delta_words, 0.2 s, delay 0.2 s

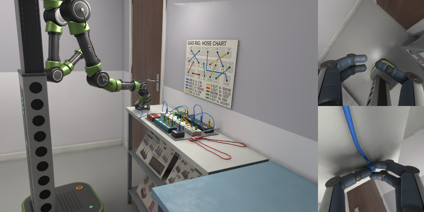R -124 479 1794, -34 77 53, -94 -33 -12, 0, tips 0 -7 127, 12 14 131, -12 3 127. L -513 276 1958, -9 94 33, 87 24 -43, 16, tips 0 17 130, 12 -16 131, -12 -16 130. Base. Camera 1334, 1 24 97, 100 -3 0

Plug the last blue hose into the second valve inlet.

R up 13 tipaway 0t500504499i500488495m500498499 L right 0 open 1t500500500i500501500m500501500 B500500500
